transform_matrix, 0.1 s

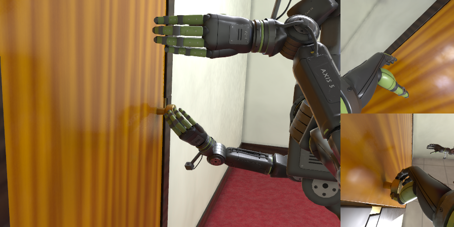R 499 -182 968, 70 -13 70, -1 98 18, 44, tips 16 23 124, 21 81 125, 4 82 126, -13 74 122, -28 77 109. L 310 430 1306, 96 -29 -4, -29 -95 -7, 96, tips 15 12 123, 21 -106 124, 4 -106 125, -13 -107 122, -28 -104 102. Camera 65 1284 1357, 28 -93 -24, -96 -29 3
right matrix: 0.711 -0.009 0.703 0.499 0.136 0.983 -0.125 -0.182 -0.690 0.184 0.700 0.968; gripper: 0.044; thumb: 0.016 0.023 0.124; index: 0.021 0.081 0.125; middle: 0.004 0.082 0.126; ring: -0.013 0.074 0.122; little: -0.028 0.077 0.109
left matrix: 0.018 -0.294 0.956 0.310 -0.078 -0.953 -0.292 0.430 0.997 -0.070 -0.040 1.306; gripper: 0.096; thumb: 0.015 0.012 0.123; index: 0.021 -0.106 0.124; middle: 0.004 -0.106 0.125; ring: -0.013 -0.107 0.122; little: -0.028 -0.104 0.102

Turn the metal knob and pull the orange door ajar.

right matrix: 0.714 -0.017 0.700 0.499 0.024 1.000 0.000 -0.183 -0.700 0.017 0.714 0.970; gripper: 0.029; thumb: 0.020 0.064 0.106; index: 0.020 0.055 0.120; middle: 0.005 0.067 0.122; ring: -0.012 0.074 0.122
left matrix: 0.018 -0.294 0.956 0.310 -0.079 -0.953 -0.292 0.429 0.997 -0.070 -0.040 1.306
